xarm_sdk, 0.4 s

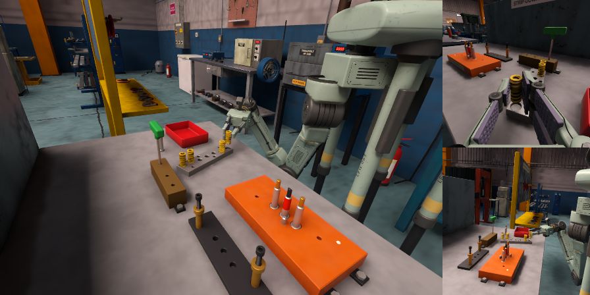R 531 42 72, 23 97 -13, 97 -23 0, 19. Base. Camera 497 738 364, 8 -89 -45, -99 -10 3
arm.set_servo_cartesian([531.1, 42.4, 71.9, 177.9, -82.5, 79.0])
arm.set_gripper_position(135)
base.move(0.0, 0.0, 0.0)

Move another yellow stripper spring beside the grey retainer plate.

arm.set_servo_cartesian([531.0, 42.5, 67.5, 177.8, -82.3, 79.1])
arm.set_gripper_position(80)
base.move(0.0, -0.1, 0.0)
